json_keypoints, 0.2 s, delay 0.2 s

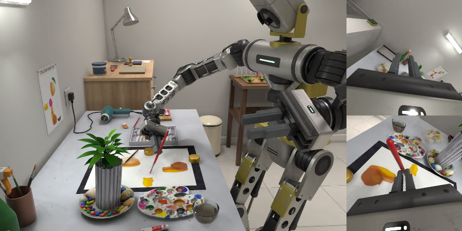R 477 -146 82, 15 83 -53, 87 15 47, 8. L 497 396 386, 96 -28 -10, -20 -86 47, 22. Base. Camera 812 762 572, -38 -86 -34, -91 40 0
{"right": {"points": [459.4, -246.1, 146.2, 464.8, -148.1, 75.7, 489.3, -144.0, 88.9]}, "left": {"points": [381.9, 429.4, 397.7, 492.4, 378.2, 396.1, 500.8, 414.1, 376.3]}, "base": [0.0, 0.0, 0.000]}

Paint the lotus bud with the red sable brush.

{"right": {"points": [453.0, -245.3, 146.8, 461.9, -147.3, 77.4, 479.5, -144.3, 86.9]}, "left": {"points": [382.2, 429.2, 397.7, 492.7, 378.0, 396.1, 501.2, 413.9, 376.3]}}
